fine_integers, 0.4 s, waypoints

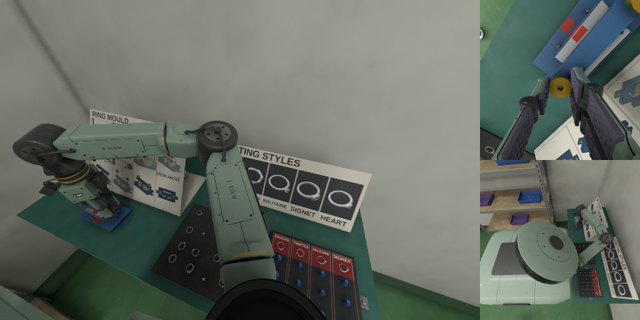R 364 515 876, 0 0 -100, 77 64 0, 25. Base. Head 20 42. Camera 235 29 1335, 70 25 -67, 34 -94 0
36446,51500,87586,13382,28404,40,2499,0,0,0,3487,7315

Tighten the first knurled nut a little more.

36455,51489,87597,15124,27514,40,34,-13,5,-1,3461,7298
